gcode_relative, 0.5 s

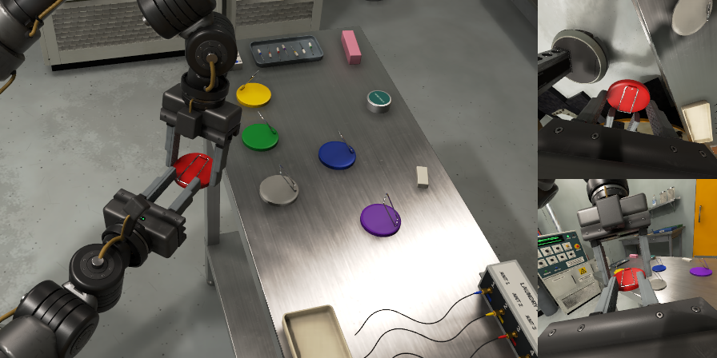R 472 312 141, -3 100 0, 100 3 0, 33. L 470 347 139, 1 -24 -97, 100 4 0, 68. Camera 922 -295 948, -31 61 -73, 87 50 5

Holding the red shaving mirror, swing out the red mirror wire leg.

T1 G91 G1 X0.6 Y1.0 Z13.5 A0.0 B0.0 C0.0 S0.0
T2 G91 G1 X0.0 Y0.1 Z0.0 A0.0 B0.0 C0.0 S58.2
